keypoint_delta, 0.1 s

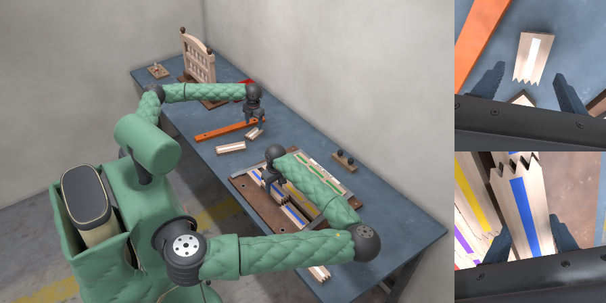R 140 1257 1099, 0 100 0, -86 0 -52, 54. L 72 1248 1544, 0 100 0, 74 0 -67, 73. Camera 2068, -4 68 73, 100 6 0

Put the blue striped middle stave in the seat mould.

R500506498488501494511500506 L501509499
